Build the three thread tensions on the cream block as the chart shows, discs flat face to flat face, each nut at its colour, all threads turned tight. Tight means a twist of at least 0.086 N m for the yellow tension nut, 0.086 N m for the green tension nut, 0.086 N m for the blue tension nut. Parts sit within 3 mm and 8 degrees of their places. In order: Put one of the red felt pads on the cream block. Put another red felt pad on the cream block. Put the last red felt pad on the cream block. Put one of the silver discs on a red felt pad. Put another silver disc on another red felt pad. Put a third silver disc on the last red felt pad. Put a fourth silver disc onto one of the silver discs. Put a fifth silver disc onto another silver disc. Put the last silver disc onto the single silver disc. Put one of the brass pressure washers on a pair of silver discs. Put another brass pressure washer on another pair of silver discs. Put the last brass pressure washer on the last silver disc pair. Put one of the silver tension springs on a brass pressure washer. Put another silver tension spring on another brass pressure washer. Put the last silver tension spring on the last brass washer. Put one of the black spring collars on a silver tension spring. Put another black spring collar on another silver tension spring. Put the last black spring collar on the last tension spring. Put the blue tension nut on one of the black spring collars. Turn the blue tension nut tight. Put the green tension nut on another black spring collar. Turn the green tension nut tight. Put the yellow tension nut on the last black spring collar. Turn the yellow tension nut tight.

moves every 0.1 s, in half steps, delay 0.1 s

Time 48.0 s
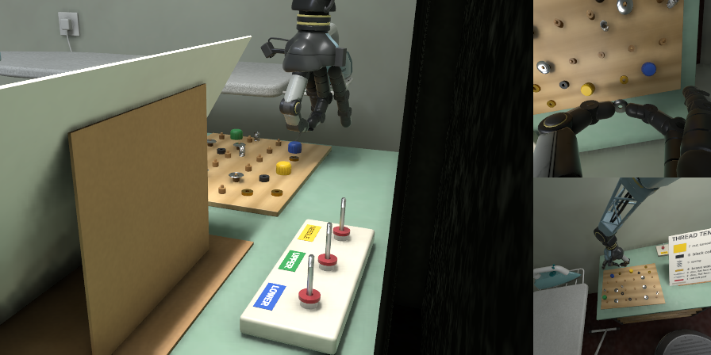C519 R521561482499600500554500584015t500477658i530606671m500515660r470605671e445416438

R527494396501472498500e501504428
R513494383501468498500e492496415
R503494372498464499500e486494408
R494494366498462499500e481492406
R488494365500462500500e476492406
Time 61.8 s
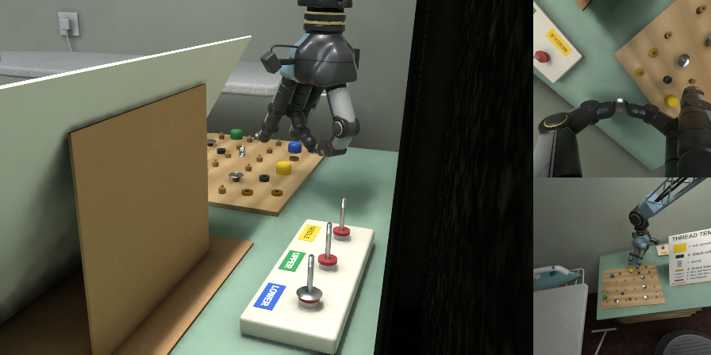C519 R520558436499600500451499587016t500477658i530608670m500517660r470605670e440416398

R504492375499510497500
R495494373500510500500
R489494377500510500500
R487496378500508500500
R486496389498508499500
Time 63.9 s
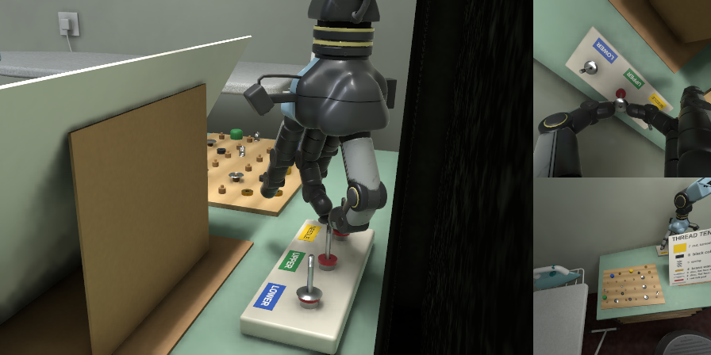C519 R517560379500600500464500593016t500477658i530608670m500516660r470605670e427419369

hold
R500504500
R500504500
R500506500
R500508500
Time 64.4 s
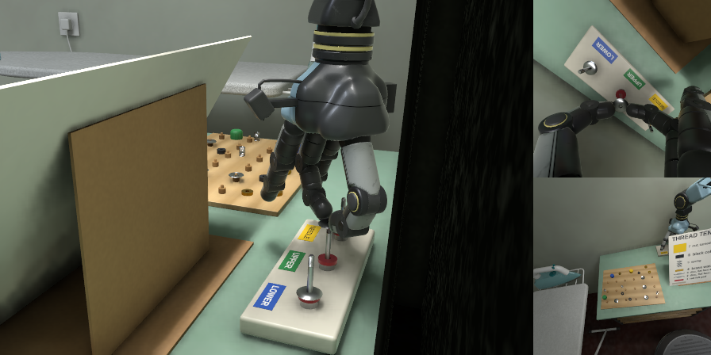C519 R517561379500600500464500593016t500477658i530608670m500516660r470605670e427420369

R500510500
R500510500
R500510500
R500510500
R500510500
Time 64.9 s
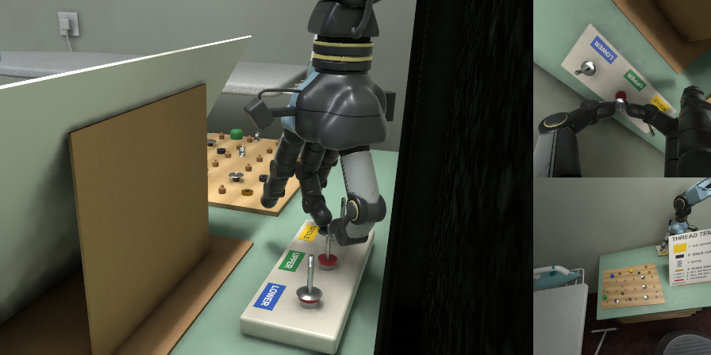C519 R517564379500600500464500593016t500477658i530608670m500516660r470605670e428421369

R498510499
R498510499
R500510500
R500510500
R500510500
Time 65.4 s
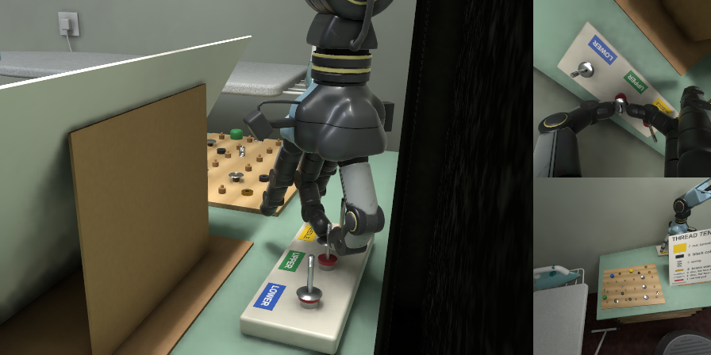C519 R517567379500600500464500593016t500477658i530608670m500516660r470605670e429423369

R500510500
R500508500
R500510500
R500510500
R500510500
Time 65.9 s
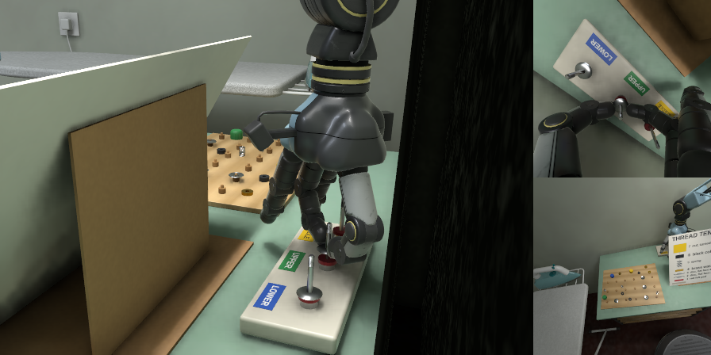C519 R517569379500600500464500593016t500477658i530608670m500516660r470605670e430424369

R500508500
R500506500
R500504500
hold
hold
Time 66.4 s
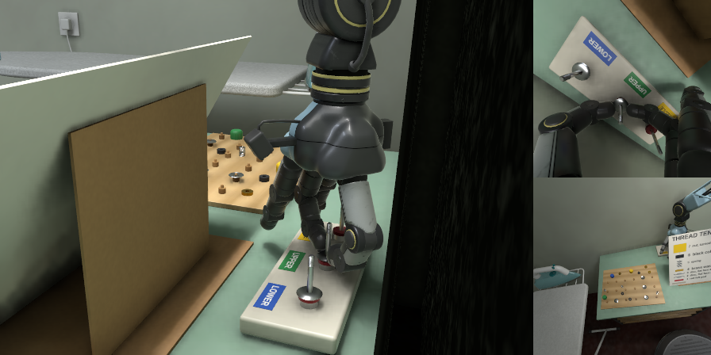C519 R517571379500600500464500593016t500477658i530608670m500516660r470605670e431425369

Rt500501500i500503498m500498499
R500498500t500501500i500501500m500499500
R500496500t500499500m500501500
R500494500
R500480500t500498500i500499501m500502500
R499464502t500497500i500504497m500505500r500505497
R498444504t500494500i500510492m500508500r500511493
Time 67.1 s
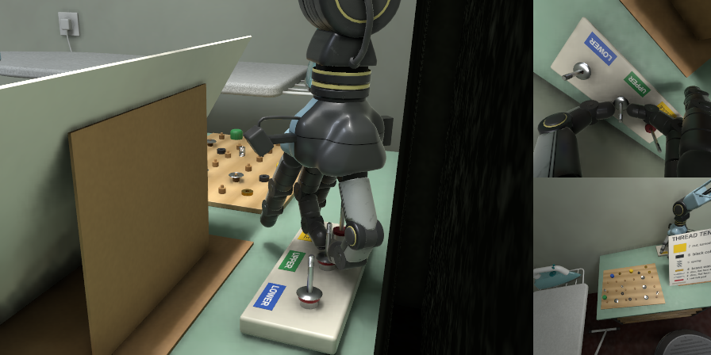C519 R517570379500600500464500593018t500476658i530608670m500517660r470605670e430424369

R500434509t500491501i500511492m500510500r500515490
R506442531t500491501i500512491m500510500r500511492
R511456558t500495500i500508493r500508494
R516478591r500505496
R520492612500502500500t500500499i500504496m500501500
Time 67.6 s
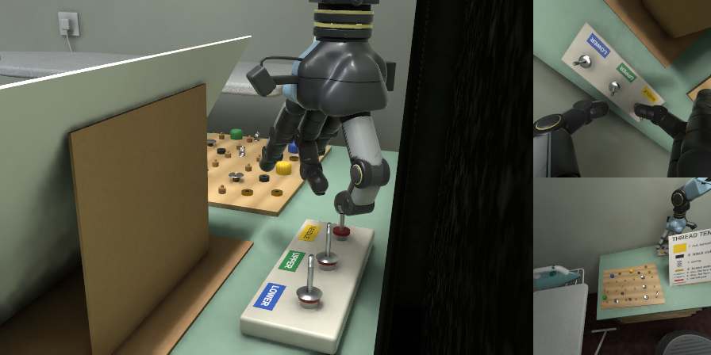C519 R518556385500600500464500593039t500467659i530621660m500530660r470621660e427416373

R522504628500504500500r500501499
R520506632500506500500i500505496
R515508632500506500500i500505496
R509508631502508501500r500502498
R497510628502508501500i500501499e525502562
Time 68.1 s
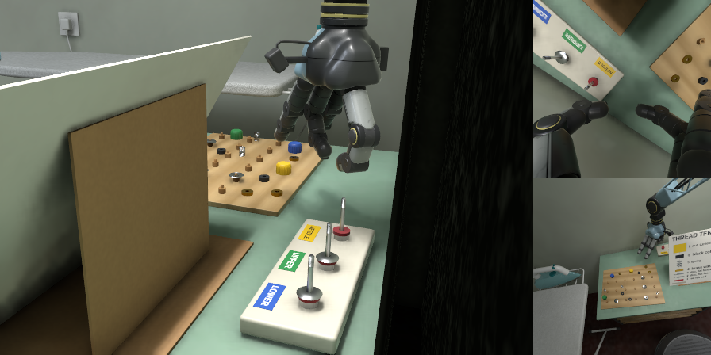C519 R523556418500600499468501595041t500467658i530624658m500531660r470623659e436415391

R485508621501508498500i500501499e517496560
R473508615501508498500
R465506613501508498500
R453508615500508500500
R444508615500510500500
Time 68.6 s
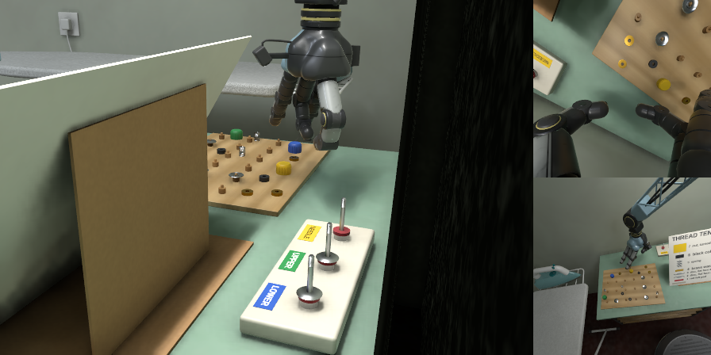C519 R518558450500600500476500597041t500467658i530623658m500531660r470623659e440413408

R431510614502510501500
R424508611502510501500
R418508604500510500500
R415508602500510500500
R413508601502508501500
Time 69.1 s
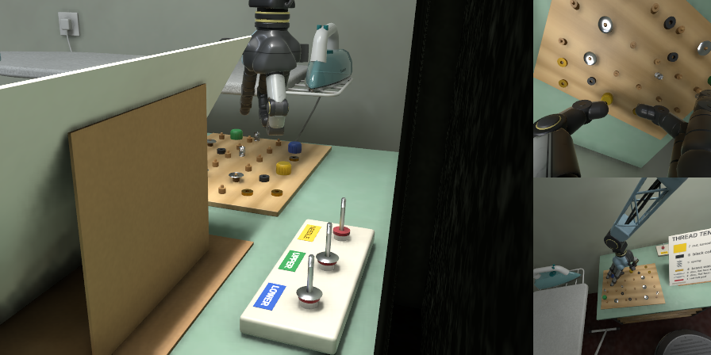C519 R500561479500600500485500599041t500467658i530623658m500531660r470623659e438407428

R414508599502508501500
R422510592500506500500
R428514582500504500500
R442520566
R456526548502502501500
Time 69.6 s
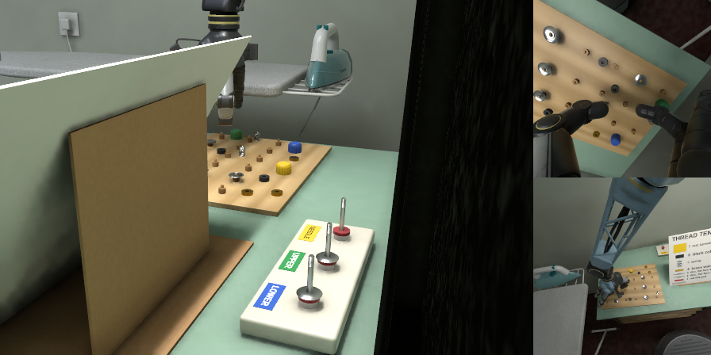C519 R478563504500600500492500600041t500467658i530623658m500531660r470623659e433402448

R475528531
R488526512
R497514503
R498504499
hold
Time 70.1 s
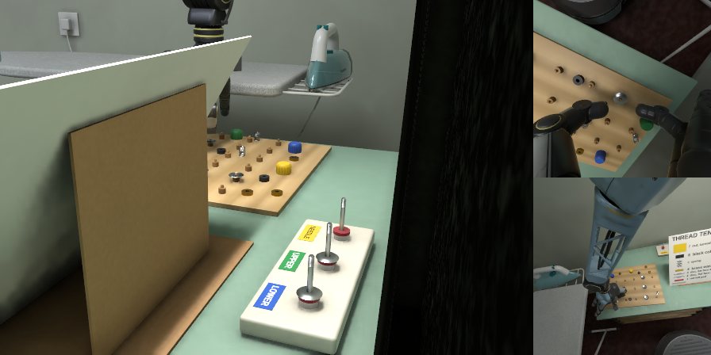C519 R471570511500600500493500600041t500467658i530623658m500531660r470623659e434405456

hold
R501510498t500502500m500498500r500502498
R499522497t500506500m500495500
R498526499m500495500
R500524500m500495500
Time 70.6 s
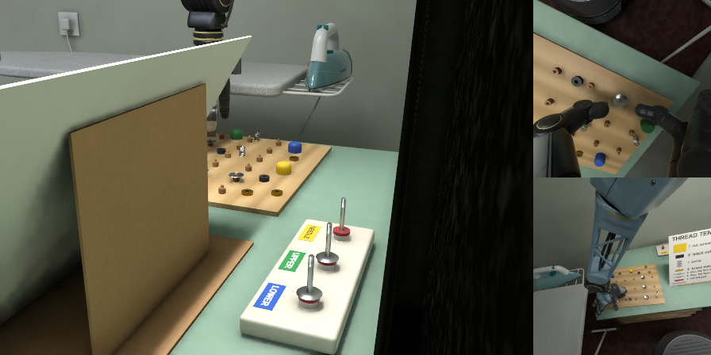C519 R471572511500600500493500600037t500469658i530623658m500529660r470623659e435406456

R500516500t500503500m500495500
R500510500m500495500
Rt500503500m500495500
Rt500503500m500495500
Rt500504500m500495500
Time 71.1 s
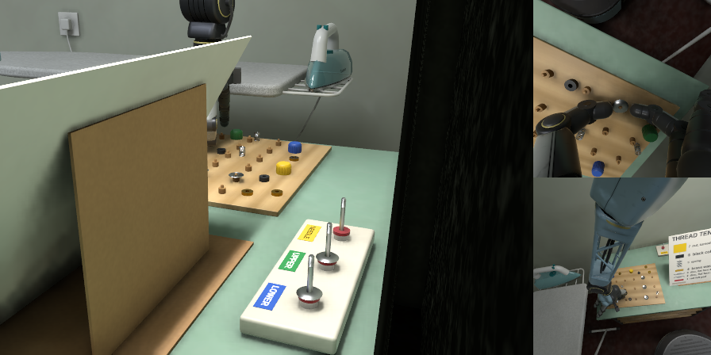C519 R471576511500600500493500600024t500474658i530623658m500521660r470622659e437409458

Rt500504500m500495500
Rt500504500m500495500
Rt500500499m500499500
Rt500501499i500499500m500497498r500501499
Ri500496503r500497502
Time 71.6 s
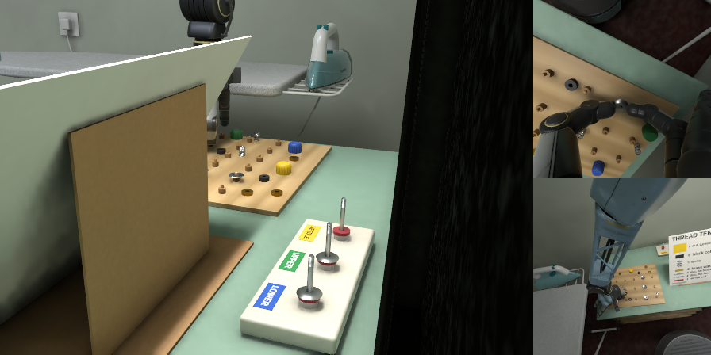C519 R471575511500600500493500600016t500477658i530623658m500516661r470622659e436409458

R500498500t500503499i500495504m500495498r500495504
R500492500i500497502r500496503
R500482500i500499500r500499501
R500472500i500501499m500496498
R500468500
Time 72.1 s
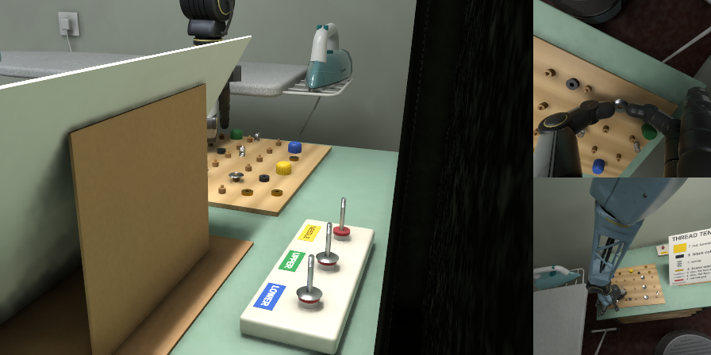C519 R471574511500600500493500600015t500477658i530611668m500516660r470613667e436408457

R498472499i500504497r500500499
R498482499499502502500
Rr500499501
Rr500494504
hold
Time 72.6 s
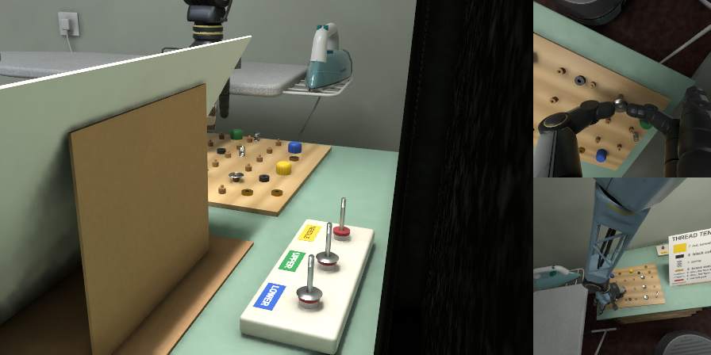C519 R471568511500600500494500600015t500477658i530610669m500516660r470614666e433404455

R501498498r500500499
R507486494
R515472485500498500500
R532466464
R552472442500496500500
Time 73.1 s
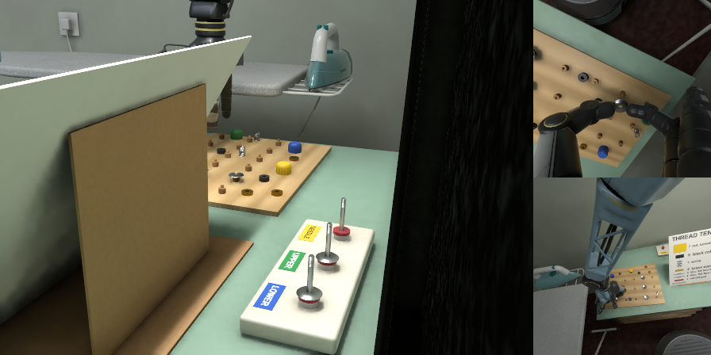C519 R473565509500600500493500600015t500477658i530610669m500516660r470607671e433403453

R573480421500494500500
R585488409500494500500
R589492404500492500500e525522419
R590494402500492500500
R588494397500492500500
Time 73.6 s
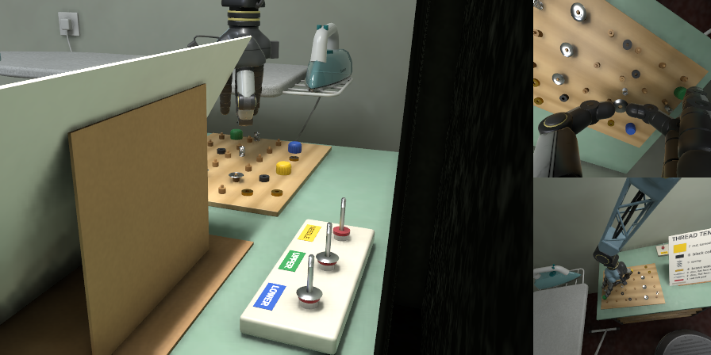C519 R492560490500600500487500599015t500477658i530610669m500516660r470608670e437405435

R582494394500490500500
R576494389498488499500
R569492386498490499500
R558492381500490500500
R548492377501490498500
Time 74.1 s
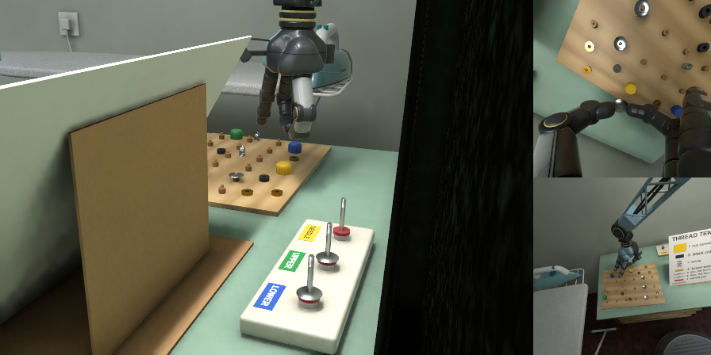C519 R513559461499600500478500598015t500477658i530610669m500516660r470608670e441412416

R536494371501490498500
R528492370498490499500
R515494369498492499500
R508494370500492500500e475508423
R502494378500492500500e475510428
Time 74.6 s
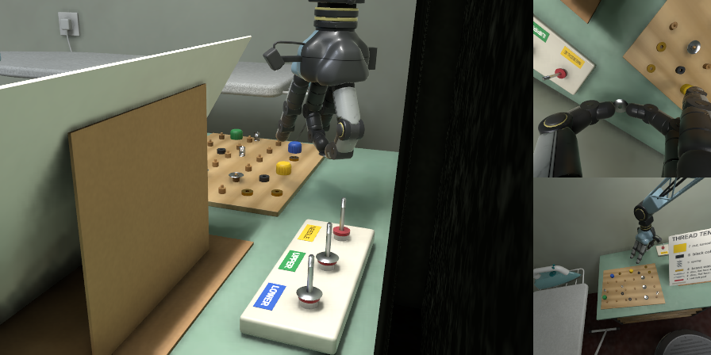C519 R523557428500600500469500595015t500477658i530610669m500516660r470608670e438415396

R502498389
R502502411498496499500
R503504429
R502512452
R501516474
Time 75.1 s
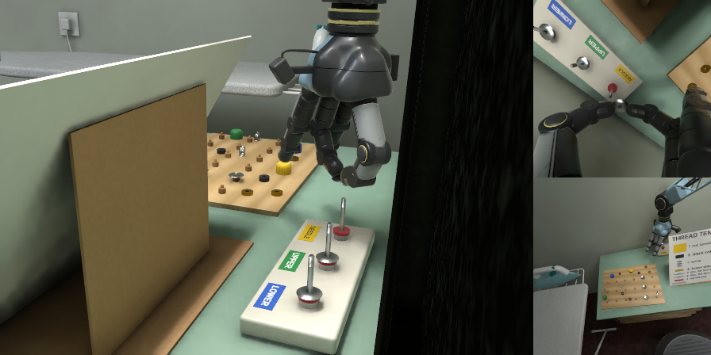C519 R524557401500600500464500593015t500477658i530610669m500516660r470608670e433418381

R500512491
hold
hold
hold
hold
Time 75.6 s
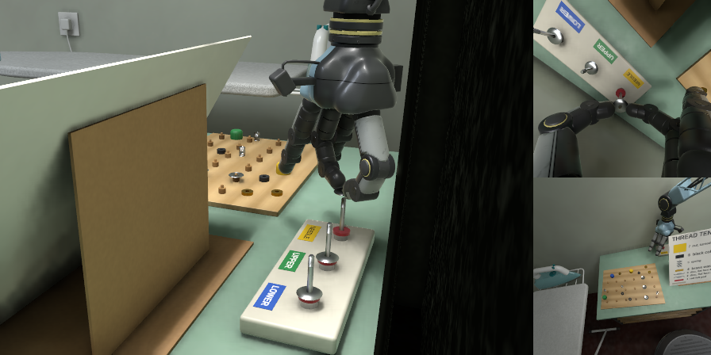C519 R524559398500600500464500593015t500477658i530610669m500516660r470608670e433419379

R500504500
R500506500
R500508500
hold
R500504500
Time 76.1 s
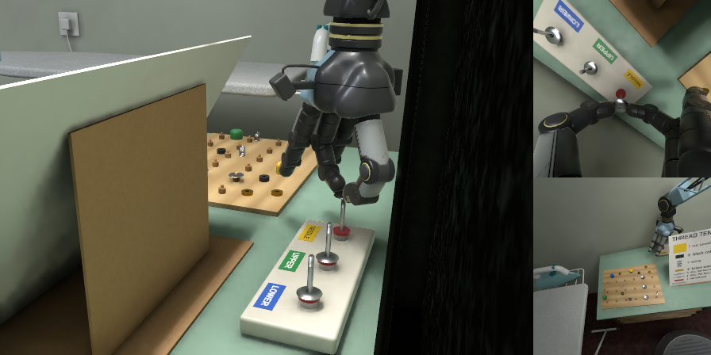C519 R524560398500600500464500593015t500477658i530610669m500516660r470608670e434420379

R500504500
R500504500
R500502500
R500504500
R500506500
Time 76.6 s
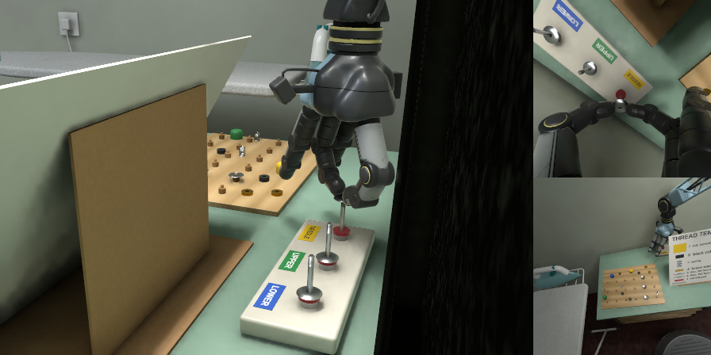C519 R524561398500600500464500593015t500477658i530610669m500516660r470608670e434420379

R500508500
R500510500
R500510500
R500510500
R500510500
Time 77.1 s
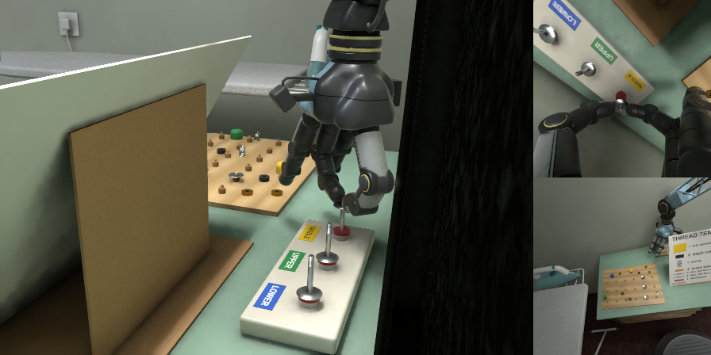C519 R524564397500600500464500593015t500477658i530610669m500516660r470608670e435422379

R500500500
hold
hold
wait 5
R499502502
R499504502
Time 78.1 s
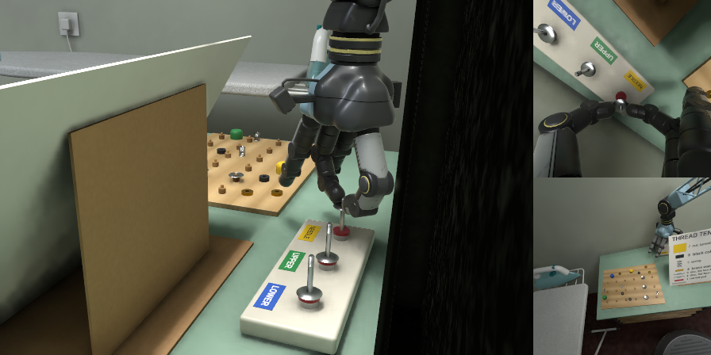C519 R524564397500600500464500593015t500477658i530610669m500516660r470608670e435422379

R500508500
R500510500
R500510500
R500510500
R500510500
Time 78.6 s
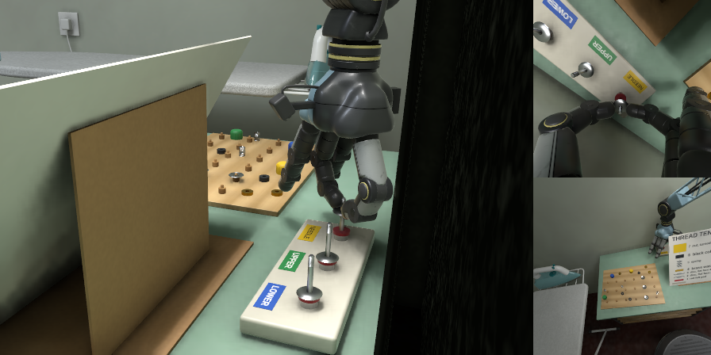C519 R524566398500600500464500593015t500477658i530610669m500516660r470608670e436423379

R498510499
R498510499
R500510500
R500510500
R500510500
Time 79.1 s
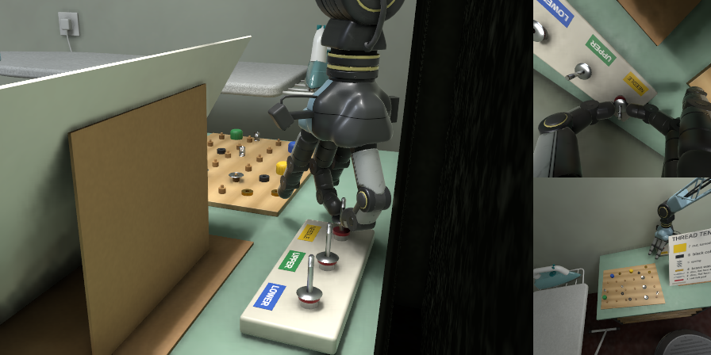C519 R524569398500600500464500593015t500477658i530610669m500516660r470608670e437425379

R500510500
R501508498
R500508500
hold
R500502500
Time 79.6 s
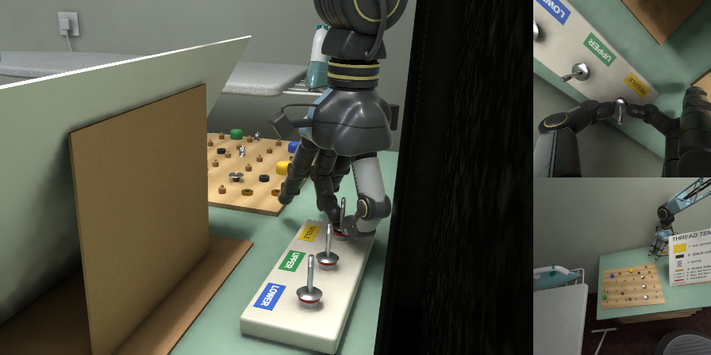C519 R524571398500600500464500593015t500477658i530610669m500516660r470608670e438426379

hold
hold
R500498500t500502499i500503498m500497499r500504497
Rt500501500i500501499m500499500r500502499
R500496500t500499500i500501500m500501500r500501500
R500494500
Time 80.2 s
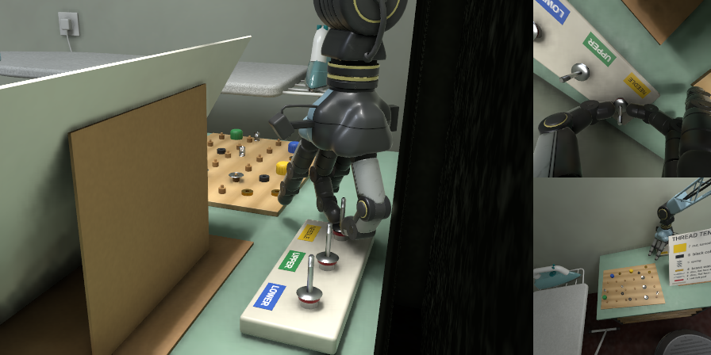C519 R524571398500600500464500593016t500477658i530611668m500516660r470608671e438426379

R498480499t500498500i500499501m500502500
R498464499t500497500i500504497m500505500r500506496
R498444504t500494500i500508494m500508500r500508494
R500436511t500492500i500511491m500510500r500513490
R501444533500498500500t500491500i500507494m500510500r500510492
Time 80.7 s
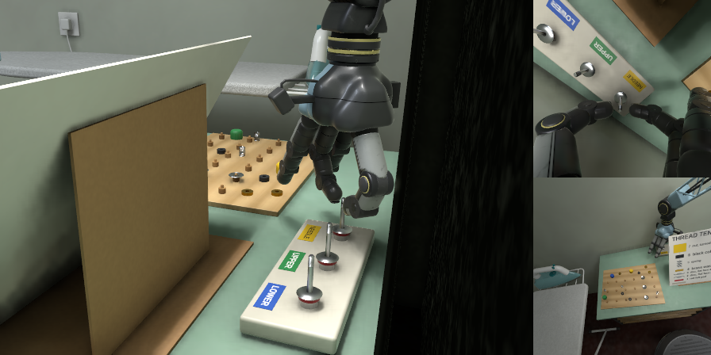C519 R524562398500600500464500593026t500473658i530616665m500523660r470611668e435422380

R502460560502494501500t500495500i500505496r500507495
R501482590501492503500i500505496r500505496
R499498609499490502500r500505496
R498508613500488500500i500504496r500506495
R494512602500488500500i500503497
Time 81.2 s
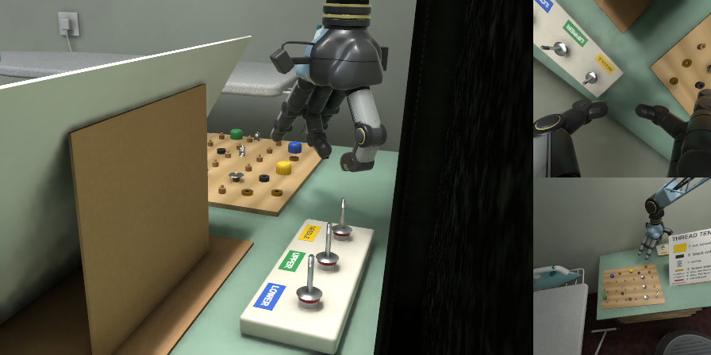C519 R523556419500600500458500591041t500466658i530622659m500531660r470621660e436416388

R486512579500490500500
R480510565500492500500
R461508553501492498500
R441510548503490499500e486478511
R419512554500488500500e483470514
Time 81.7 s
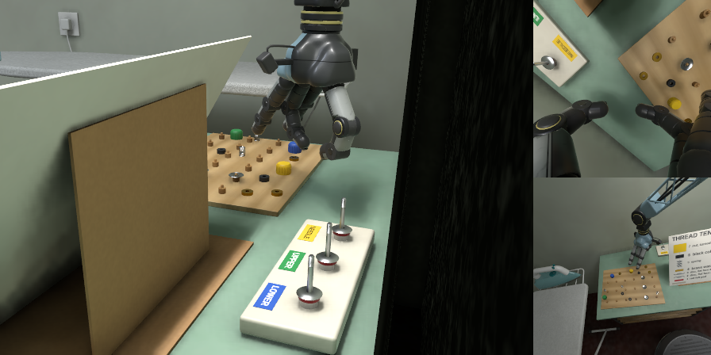C519 R517559438500600500451500587041t500466658i530625657m500531660r470625657e438414399

R406514563500486500500e482466525
R404518569500486500500
R411520561501490503500
R430524548501492503500
R446530537
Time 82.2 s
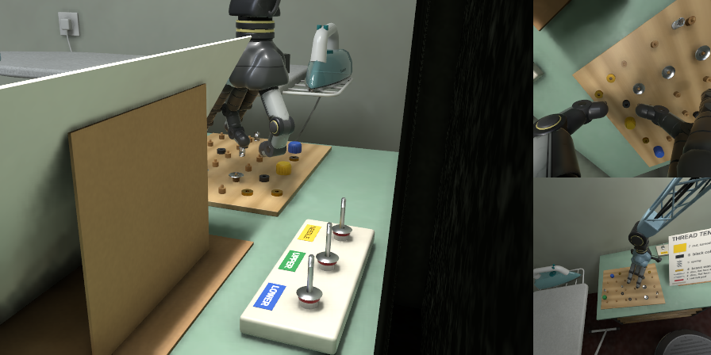C519 R493563453500600500441500581041t500466658i530625657m500531660r470625657e434406406

R468532523
R484526511
R495516502
R500506500500498500500
hold
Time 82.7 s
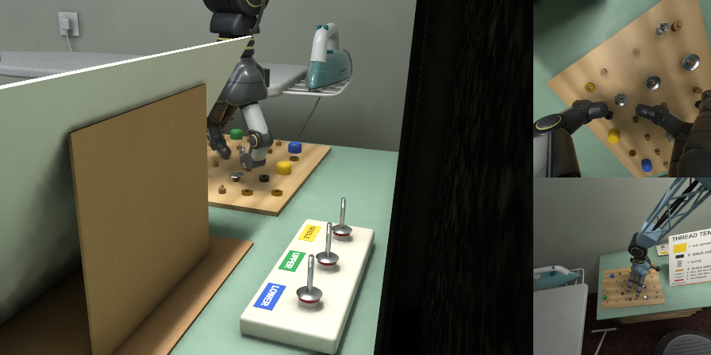C519 R487570457500600500440500580041t500466658i530625657m500531660r470625657e436407411

hold
R500510500t500503500m500498500
R501520503t500506500m500495500
R500526504m500495500
R499522502t500504500m500495500
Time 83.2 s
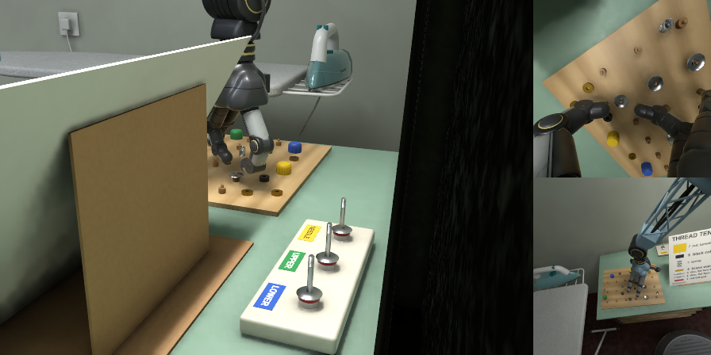C519 R487572458500600500440500580037t500469658i530625657m500529660r470625657e438408412

R497516501t500503500m500495500
R500510500t500503500m500495500
Rt500503500m500495500
Rt500504499m500495500
R500500500t500504499m500495500
